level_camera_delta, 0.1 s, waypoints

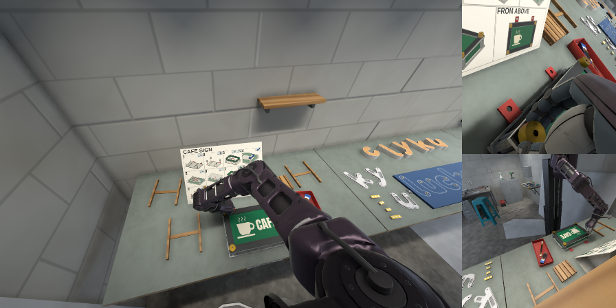R -26 709 381, 0 100 0, 91 0 41, 19, tips 14 23 104, 21 54 105, 5 55 106, -9 36 47, -18 35 43. Base. Head -28 42. Camera 1606, 0 67 74, 100 0 0

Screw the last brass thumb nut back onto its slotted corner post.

R501500499500533499485t498511497i498494498m500492498r500499499l501499501 B500500500 E503501
